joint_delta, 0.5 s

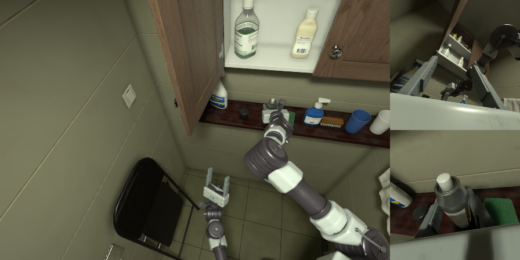R joints 117 -4 123 105 6 -32 49, 584 -618 1175, 58 -72 -38, -78 -63 0, 49. L joints 32 -10 -38 60 -8 62 -135, 558 -166 1170, 20 -47 86, -98 -9 18, 76. Torso joints 781. Camera 292 116 2020, 47 -37 -80, -74 -66 -13

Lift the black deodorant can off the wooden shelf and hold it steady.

R571475476570598479410491 L499501500503500499500500
